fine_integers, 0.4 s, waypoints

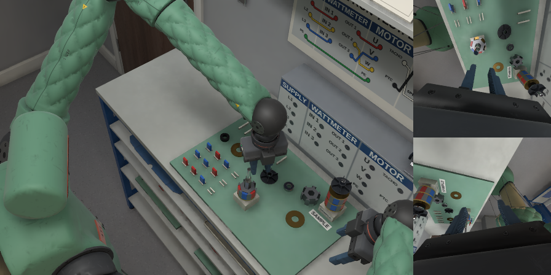R 618 -424 211, -27 37 -89, -81 -59 0, 68. L 591 -144 214, 0 0 -100, 94 -33 0, 28. Camera 94 -678 1246, 33 53 -78, 85 -53 0
61811,-42352,21089,-25517,13025,6158,6822,59146,-14390,21410,25641,18128,68,2829

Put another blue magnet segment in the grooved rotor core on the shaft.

61813,-42354,21083,-25517,13023,6154,6823,59632,-6843,18264,29358,11317,17,2829
